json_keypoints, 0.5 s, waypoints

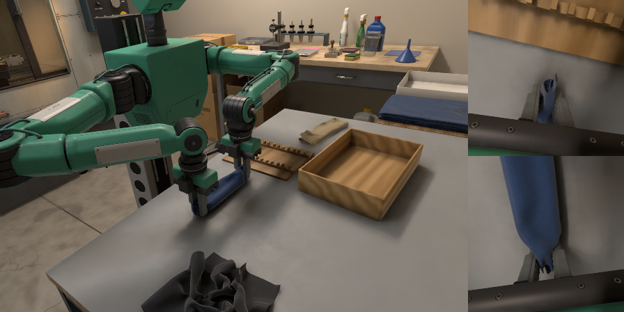R 448 -382 21, -1 -1 -100, 99 -11 -1, 17. L 474 -184 22, 1 0 -100, 99 -10 1, 17. Base. Camera 858 -877 514, -45 76 -48, 87 48 -6
{"right": {"points": [448.9, -380.5, 141.0, 429.1, -379.7, 21.1, 466.3, -383.8, 20.8]}, "left": {"points": [473.4, -184.2, 141.6, 492.6, -186.1, 21.7, 455.5, -182.3, 21.5]}, "base": [0.0, 0.0, 0.000]}

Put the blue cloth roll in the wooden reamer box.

{"right": {"points": [448.8, -379.3, 166.9, 433.1, -378.4, 47.0, 462.3, -381.6, 46.8]}, "left": {"points": [472.2, -184.8, 167.7, 487.6, -187.2, 47.8, 458.3, -184.1, 47.6]}, "base": [-0.1, 0.2, 0.000]}
